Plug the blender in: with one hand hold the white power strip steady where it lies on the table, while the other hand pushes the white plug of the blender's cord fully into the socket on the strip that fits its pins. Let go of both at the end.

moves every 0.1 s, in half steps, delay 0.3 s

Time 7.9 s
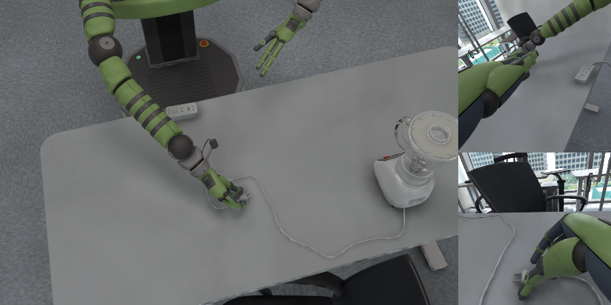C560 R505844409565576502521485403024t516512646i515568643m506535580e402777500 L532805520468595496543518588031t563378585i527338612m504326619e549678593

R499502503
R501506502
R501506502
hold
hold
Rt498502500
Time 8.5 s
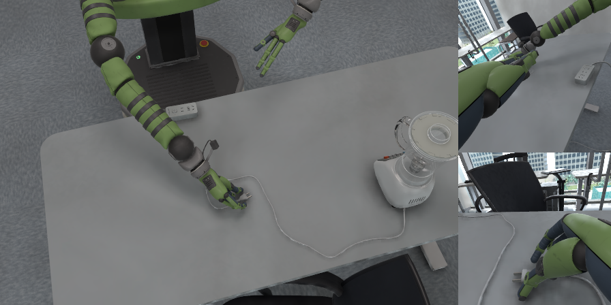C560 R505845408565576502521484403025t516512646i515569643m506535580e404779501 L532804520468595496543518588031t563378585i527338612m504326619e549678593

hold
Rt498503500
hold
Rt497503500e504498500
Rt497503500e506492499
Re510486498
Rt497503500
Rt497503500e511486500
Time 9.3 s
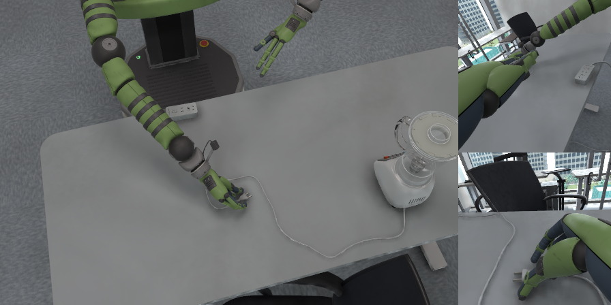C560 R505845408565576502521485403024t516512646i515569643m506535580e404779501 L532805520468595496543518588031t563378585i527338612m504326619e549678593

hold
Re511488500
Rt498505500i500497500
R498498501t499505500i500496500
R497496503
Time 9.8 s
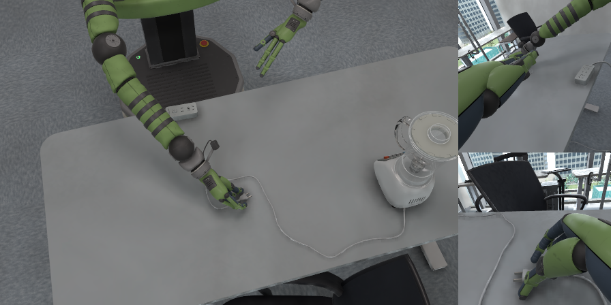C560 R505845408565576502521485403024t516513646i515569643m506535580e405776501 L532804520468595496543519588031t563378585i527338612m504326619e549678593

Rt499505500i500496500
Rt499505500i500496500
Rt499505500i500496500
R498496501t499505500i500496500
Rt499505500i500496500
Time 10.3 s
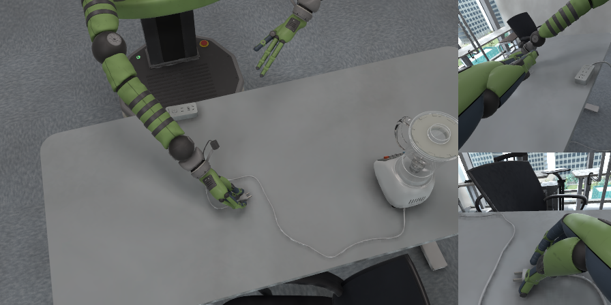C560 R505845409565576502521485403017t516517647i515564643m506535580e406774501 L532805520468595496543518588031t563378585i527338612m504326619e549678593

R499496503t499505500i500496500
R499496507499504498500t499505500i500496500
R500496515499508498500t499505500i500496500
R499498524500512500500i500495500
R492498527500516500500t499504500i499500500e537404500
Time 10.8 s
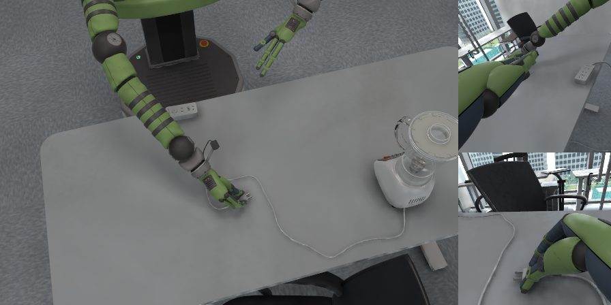C560 R505845408565576502520484403009t516522647i516558644m506534580e406774500 L532805520468595496543518588031t563378585i527338612m504326619e549678593

R485498526501522502500t499503500i500497498
R479500522501524502500t499506500i500494497m501499497
R481498521501524502500m501500496
R482498519500520500500
R487498516500516500500m500500496
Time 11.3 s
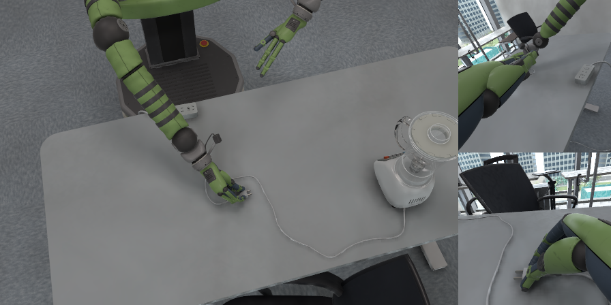C560 R505845413566575494509484402006t516524647i515556643m506534580e413754501 L532805520468595496543518588031t563378585i527338612m504326619e549678593

R490498513500512500500m500500496
Rm500500496
Rm500500496
R499498503
hold
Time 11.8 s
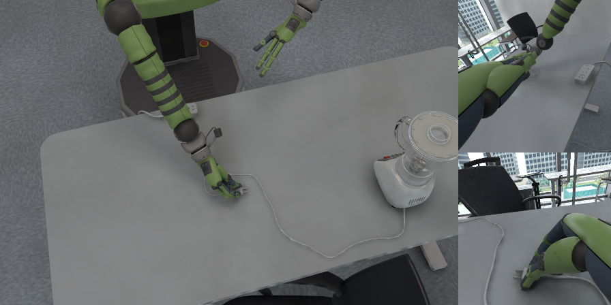C560 R502845415565575486497485401005t516525647i515555643m506535577e421746505 L532805520468595496543518588031t563378585i527338612m504326619e549678593

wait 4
R498500501
hold
hold
Ri501496499
Rt499502500i500498500m500500499
Rt500499500i500501500m500500499
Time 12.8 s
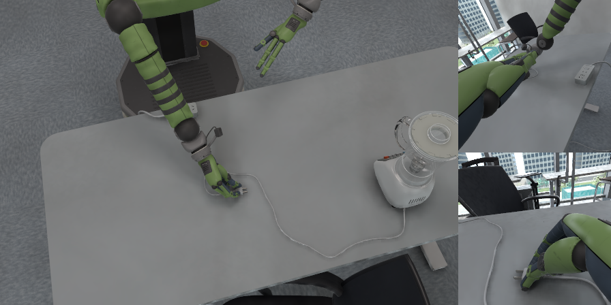C560 R502845415564575486497485401005t516525647i515555643m506535576e422746505 L532804520468595496543519588031t563378585i527338612m504326619e549678593

Rm500500499
Rt500498500i500502500m500500499
Rt500497500i500502500
Rt499495500i499504500
Rt499493500i500510500m500499502
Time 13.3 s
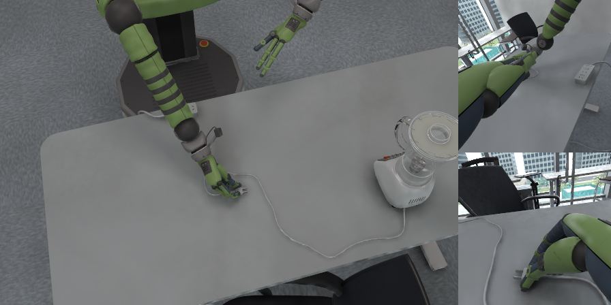C560 R502845415564575486497485401007t517523647i515556643m506535576e422746505 L532805520468595496543518588031t563378585i527338612m504326619e549678593

Ri500510501m500500502
Ri500506501m501500503
Rt499498500m501500502
R498498501502498499500
R497500499507492497500t498499500m500500502
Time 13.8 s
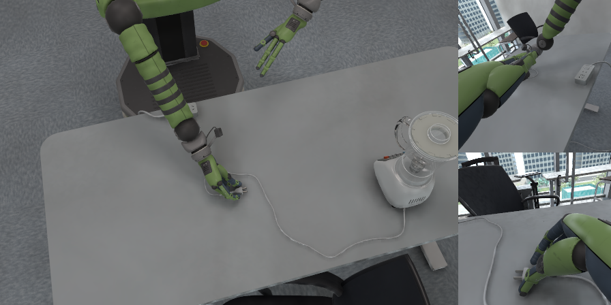C560 R502845415564575486497485401018t516517647i515566644m506535578e422746505 L532805520468595496543519588031t563378585i527338612m504326619e549678593

R497500497512486493500m500500502
R498502494516480491500
R500502496517478488500m500500502
R494498492515480489500
R489496489511486491500t497498500
R487494490t497498499
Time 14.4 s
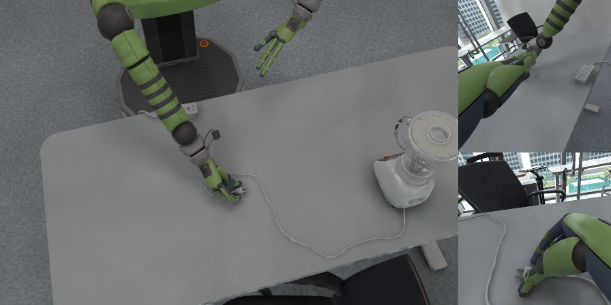C560 R503846416567574497505492400019t517516647i515566644m506534579e409754500 L532805520468595496543519588031t563378585i527338612m504326619e549678593

Rt498499500
hold
hold
Rt499500500
Rt499503500i500495500
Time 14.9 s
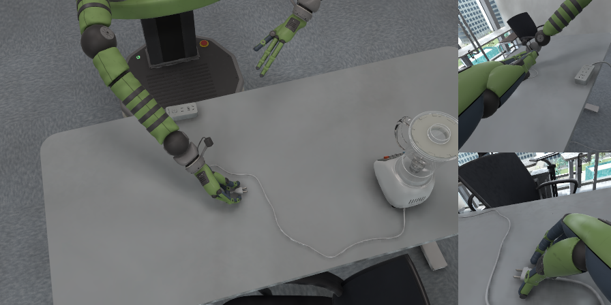C560 R502845414570571507513498401020t516515647i515566644m506534579e400765498 L532804520468595496543519588031t563378585i527338612m504326619e549678593

R499498503500498500500t499504500i500494500
R499500503i500494500
R498500501t499504500i500494500
Rt499504500i500494500
Ri500494500
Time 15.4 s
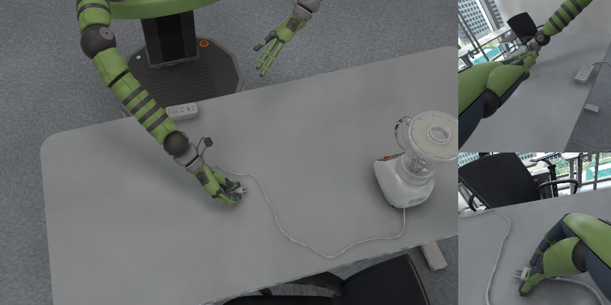C560 R502845414570571507513497401015t516518647i515562644m506534579e400765498 L532805520468595496543518588031t563378585i527338612m504326619e549678593

Rt498504500i500494500m500499502
Ri500494499
Rt498501500i500496499
Rt500515500i502485493m501500498
Rt501530498i504475486m501500496
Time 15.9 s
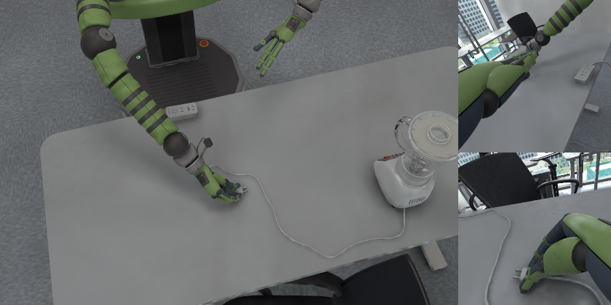C560 R502846414570571508513498401008t516521647i515555645m506534580e400766498 L532805520468595496543518588031t563378585i527338612m504326619e549678593

Rt501533497i504474486
Rt501534496i505473486m500500496
Rt500535496i505473486m500500496
Rt500536496i505472485m500500496
Ri505471484m500500496
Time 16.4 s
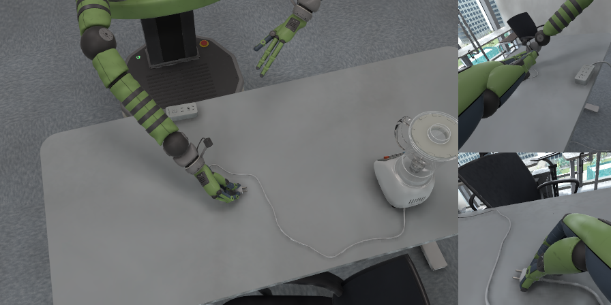C560 R502846414570571508513498401004t517524647i514551642m507534577e400766498 L532804520468595496543518588031t563378585i527338612m504326619e549678593

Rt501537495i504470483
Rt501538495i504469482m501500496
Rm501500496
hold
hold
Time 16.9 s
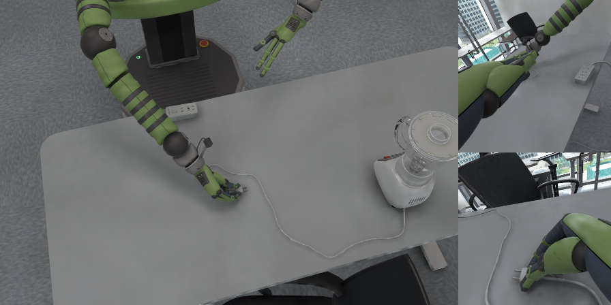C560 R502845414570571508513498401004t516524647i516552643m506535575e400766498 L532804520468595496543518588031t563378585i527338612m504326619e549678593

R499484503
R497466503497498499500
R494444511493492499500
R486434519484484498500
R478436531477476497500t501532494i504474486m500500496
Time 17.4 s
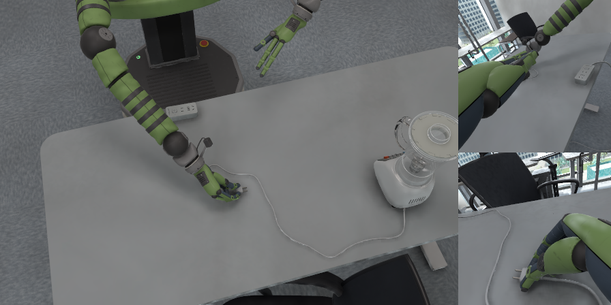C560 R502845414570571508513498401004t516524647i515552643m507535574e399766498 L532805520468595496543518588031t563378585i527338612m504326619e549678593

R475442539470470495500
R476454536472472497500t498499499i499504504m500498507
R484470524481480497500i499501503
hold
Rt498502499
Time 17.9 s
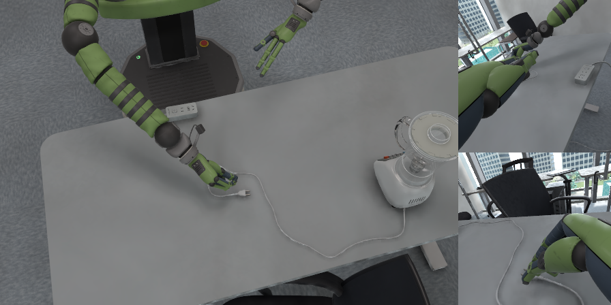C560 R499833419570571508527484405000t517534647i516544641m506536572e388759496 L532804520468595496543519588031t563378585i527338612m504326619e549678593

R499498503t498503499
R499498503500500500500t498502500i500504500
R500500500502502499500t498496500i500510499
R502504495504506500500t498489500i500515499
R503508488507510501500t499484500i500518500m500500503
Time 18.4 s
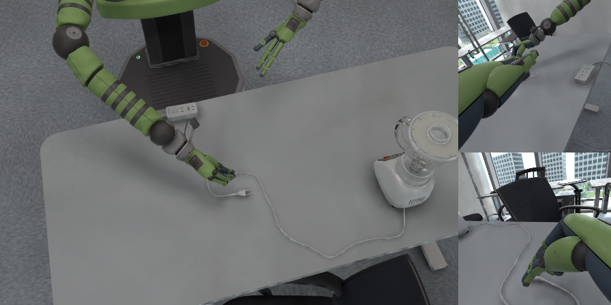C560 R497831421570571508533478408000t516531646i515546644m506534579e381762496 L532804520468595496543518588031t563378585i527338612m504326619e549678593

R506512482510512502500t499485499i500514500
R507514480512514502500
R506516478513516501500
R508518477515518500500
R507518475514518503500
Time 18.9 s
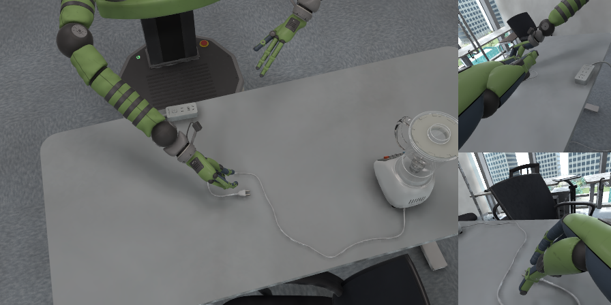C560 R498833418570571508527483405017t517518647i515567643m506533581e386760496 L532805520468595496543518588031t563378585i527338612m504326619e549678593

R509520475514518503500
R510520476514518503500
R512526482512514502500t499495498
R516534491507510501500m500501502
R517538499
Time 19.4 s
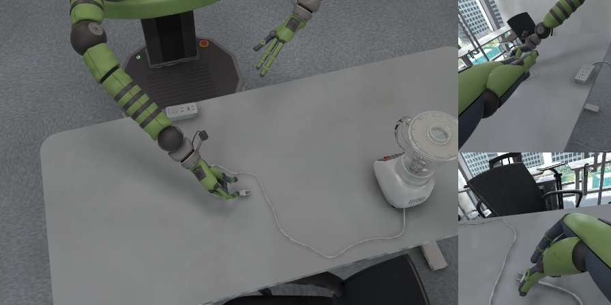C560 R500837414570571507516493402018t517517647i515568643m506533581e394759497 L532804520468595496543518588031t563378585i527338612m504326619e549678593

R516532502
R512526502
R505520502
R501512502
hold
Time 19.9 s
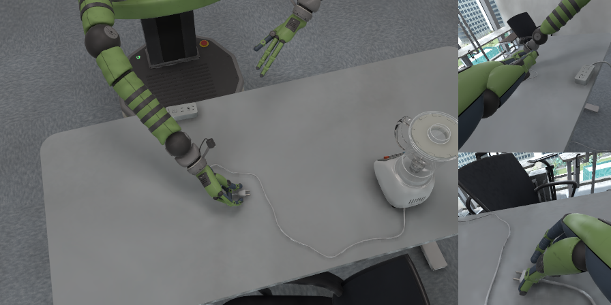C560 R503844412570571506511498401017t517518647i515568643m506534582e403765499 L532805520468595496543518588031t563378585i527338612m504326619e549678593

R498500501
hold
Rt498493498
R499498503t497492498
Rt498499498i500497500
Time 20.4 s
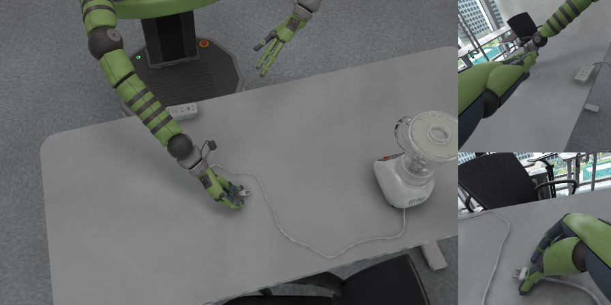C560 R504846412570571506511498401018t517518647i515568643m506534582e404768499 L532804520468595496543519588031t563378585i527338612m504326619e549678593

R500494504499502498500i500496500
hold
Ri500496500
R499500503t499495498i500496500
hold
R499502503i500496500
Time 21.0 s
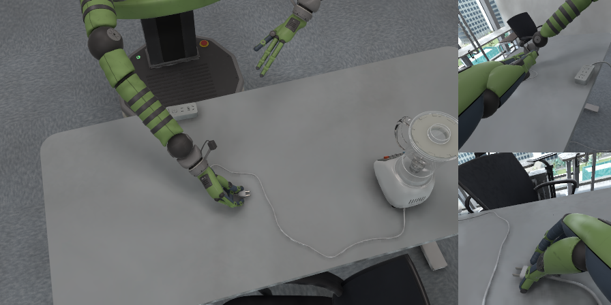C560 R504846412571571505510497401012t517522647i515565643m506534582e404767499 L532805520468595496543518588031t563378585i527338612m504326619e549678593

Ri500496500
hold
Ri500496500
Rt498495499i500496500
Rt498509499i500492497m500500498
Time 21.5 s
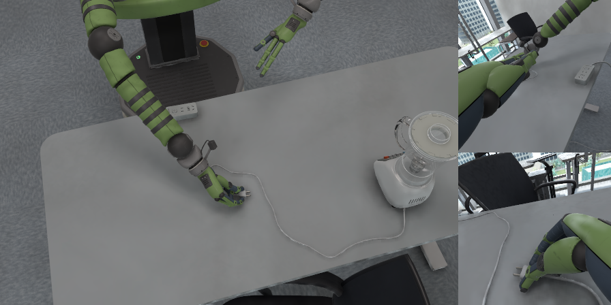C560 R504846412571570505510497401009t517523647i515559643m506534582e405768499 L532804520468595496543518588031t563378585i527338612m504326619e549678593

Rt499525498i502481491m500500496
Rt501539495i504471484
Rt501538495i504469483m500500496
Rt501538494i505467483m500500496
Rm500500496
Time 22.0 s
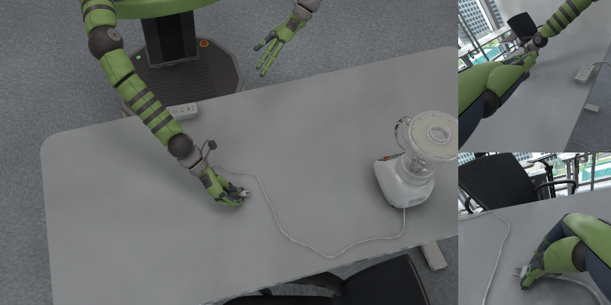C560 R504846412571570505510497401003t517527646i515556643m506535580e405768499 L532804520468595496543519588031t563378585i527338612m504326619e549678593

Rm500500496
Ri505466482m501500496
hold
Rm500500496
hold
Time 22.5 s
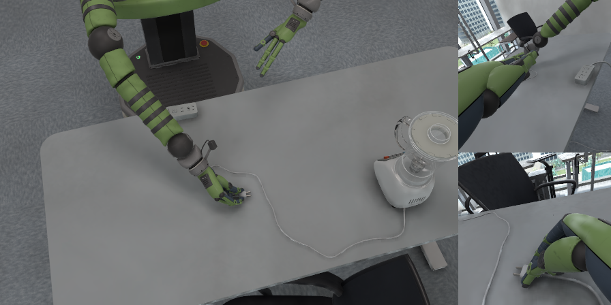C560 R504846412571570505510497401002t517529646i515557643m506535576e405768499 L532805520468595496543518588031t563378585i527338612m504326619e549678593

hold
Rm500500496
R499498503
R498484501
R498466505501502502500m501500496
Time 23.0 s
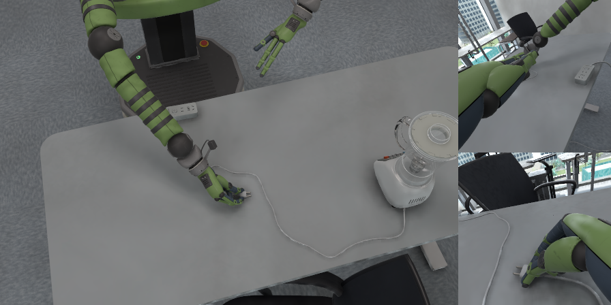C560 R504846412571570505510497401002t517529646i515557643m506535573e405768499 L532804520468595496543519588031t563378585i527338612m504326619e549678593

R495444513507508501500
R489430524516516502500t500528497i504470486
R479432533525524502500t499520499i503477490m500500496
R473440538530530505500t499516499i502480492
R469446539533534506500t500520499i501476490
R468448542534534507500t501525498i504474488m501501496
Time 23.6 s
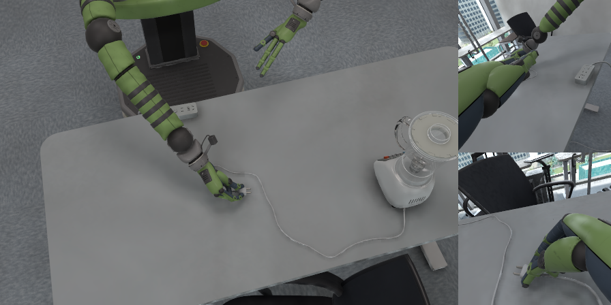C560 R504838414571570505505503400002t517529646i516558644m507535571e407749499 L532804520468595496543518588031t563378585i527338612m504326619e549678593

R468450542535534507500t502530497i505471486
R470454541535534505500t502534496i505469484
R472462542535534505500t502538494i504466481m500501497
R472468542535534505500
R473476544535534507500
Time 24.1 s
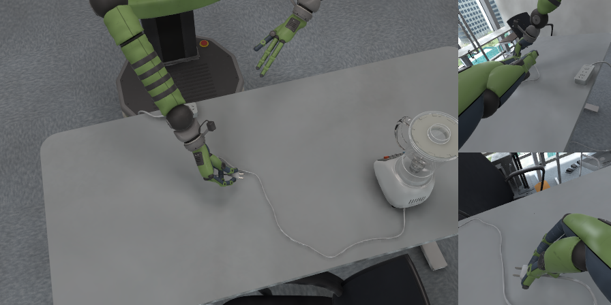C560 R498828422570571505483524404003t516528647i516557644m507535569e415728506 L532805520468595496543518588031t563378585i527338612m504326619e549678593

R472482542535534507500
R472486542533534506500
R472492540533534506500
R472496542533534506500t502529496i504472486m501501497
R474496541535534505500t501521498i503478490e507486512
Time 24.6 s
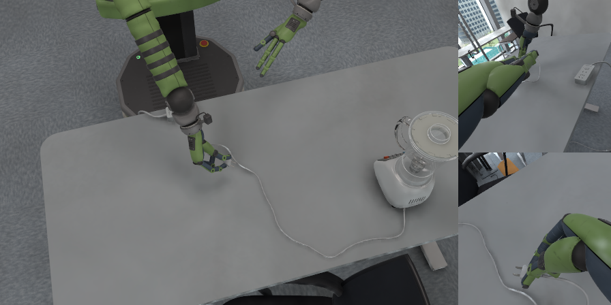C560 R492822430569572506459545421003t516528647i515556644m506536569e422714514 L532805520468595496543518588031t563378585i527338612m504326619e549678593

R472496540535534505500t500515499i503483493m500501496e503490507
R472498540535532505500m500500497
R472500540535532505500m500500498
R472498542535532505500
R472498540535534505500
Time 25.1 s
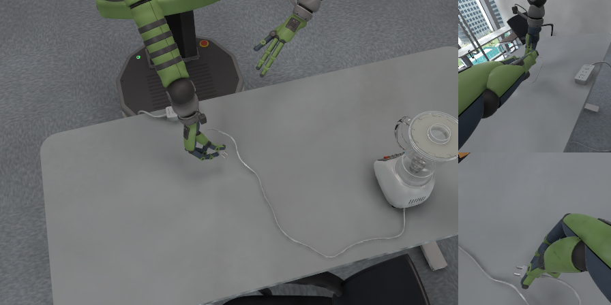C560 R487821439568573506441560446004t517527646i515557644m507536568e425709519 L532805520468595496543519588031t563378585i527338612m504326619e549678593

R472496540535534505500
R472498540535534505500
R472498540534534503500
R472498542534534503500
R472498540535534505500
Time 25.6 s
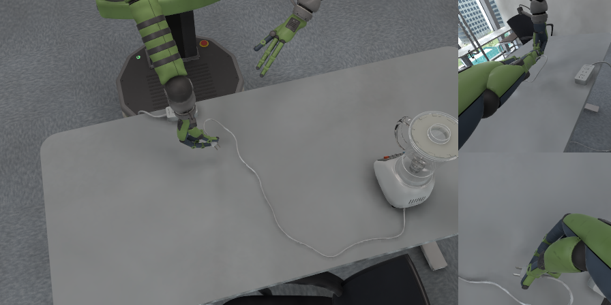C560 R481821448568573508429568482004t517527646i515557644m506536567e425707520 L532805520468595496543519588031t563378585i527338612m504326619e549678593

R473498540535532505500
R473498540535532505500
R472498540534532503500
R470498541534534503500 L496500502
R472498540535534505500 L487506499499506494500
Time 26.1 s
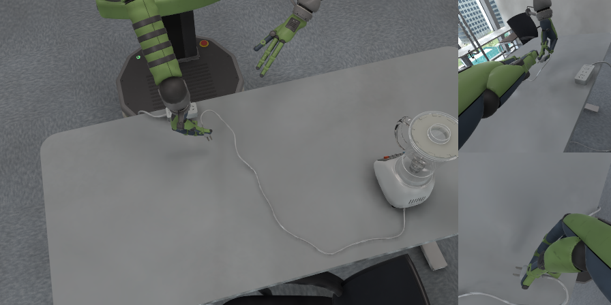C560 R476821455568573509426566514004t517527646i515557644m506536567e424707519 L532805520468595496543519588031t563378585i527338612m504326619e549678593

R472498542535534505500 L475514498499510487500
R472498540535534505500 L460524493498518479500
R470500541534534503500 L451532493497520473500
R472498540534532503500 L443540489497526468500
R472498542534532503500 L440544491497526467500
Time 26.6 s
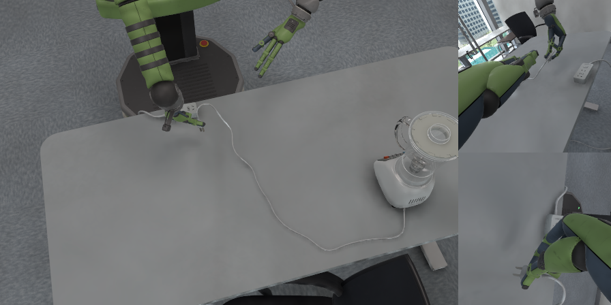C560 R470821465568573510433555550004t517527646i515557644m506536567e420707517 L530806520471596497547517587031t563378585i527338612m504326619e548678591

R472498540535534505500 L435546491497528467500
R472500540535534505500 L435546491496528465500
R472500542535534505500 L435546491498530464500
R470502543534532503500 L437544490496528465500
R472504542531530502500 L442542492497526468500e487524449
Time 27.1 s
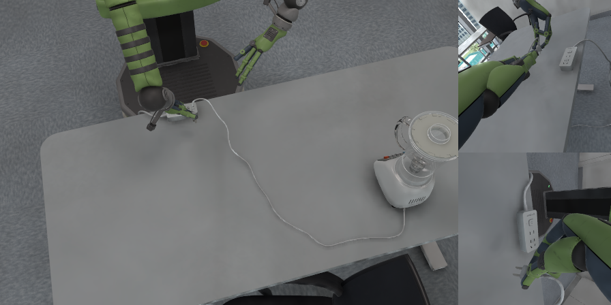C560 R465821472568572511446540575004t517527646i515557644m506536567e416707516 L521814518491600498563507578031t563378585i527338612m504326619e546680585

R473506540527526502500 L446538497497522473500
R473508540525524502500 L453534496498522475500
R472510540523522503500t501516500 L455532495499520477500
R472512540523522503500 L459530496497520477500
R476512536519518503500 L465526495498516479500
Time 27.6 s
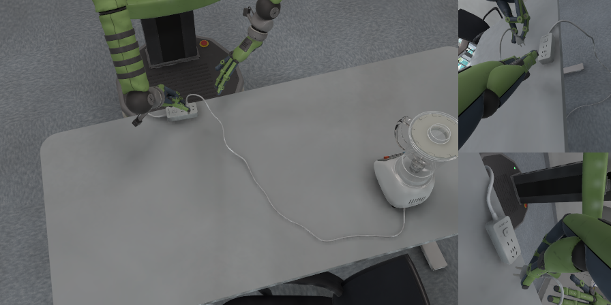C560 R459822482569571511467517593004t517527646i515557644m506536567e410707513 L509825516516599495577491563031t563378585i527338612m504326619e538683572

R481510528513514501500 L475518498497512484500
L486510497
R495502509
hold
hold
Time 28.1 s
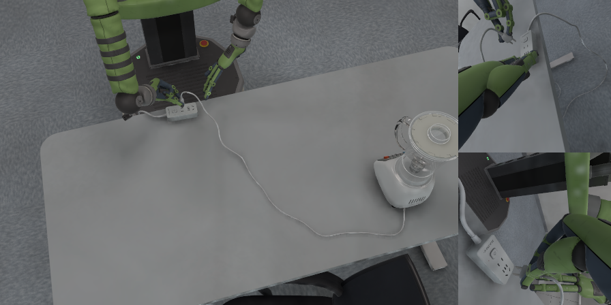C560 R454825489570571512480503598004t517527647i515556644m506536567e407707512 L502831514529595491582480553031t563378585i527338612m504326619e517683562

L499498503
hold
R499500503 L493500499
R499506503 L482504494
R498510505499502498500 L469510489
R496516506499504498500 L458514483
R494518507 L453518481
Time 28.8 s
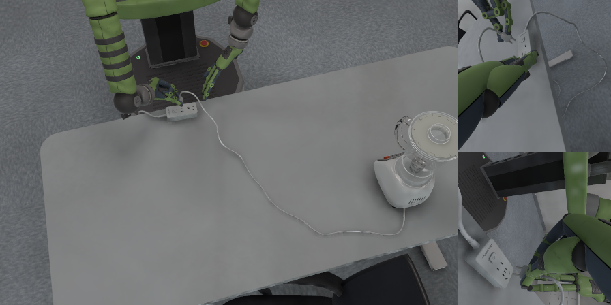C560 R454825489570571512481503598004t517527647i515556644m506536567e406707512 L502831514530595491582479553031t563378585i527338612m504326619e516683561

R496522506499504498500 L450518480
R498520505 L459522485
R498518505 L472526490
R499514503 L490528498
R499510503 L502526504
